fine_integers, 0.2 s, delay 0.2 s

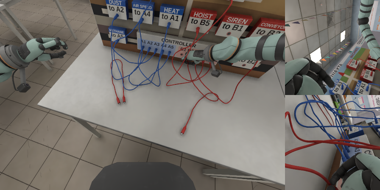R 630 -223 66, 39 -4 -92, 39 91 12, 0, tips 13 32 90, 16 45 92, 6 38 53. L 497 234 252, 58 -69 -44, 11 60 -79, 6, tips 15 -26 90, 15 -53 92, 6 -36 62. Base. Head 0 46. Camera 178 1 502, 52 0 -85, 0 -100 0
62951,-22296,6602,5887,26804,568,0,1301,3239,9012,1565,4541,9162,561,3760,5265,49682,23361,25190,-2299,22452,-11643,641,1456,-2552,9023,1494,-5305,9175,567,-3601,6213,0,0,0,-5,8097

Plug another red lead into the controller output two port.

63305,-22408,6642,5889,26809,567,24,1520,3849,8728,1679,3994,8864,561,3735,5269,49697,23349,25183,-2302,22456,-11642,689,1520,-2504,9054,1495,-5293,9177,567,-3604,6227,6,-2,1,6,8095
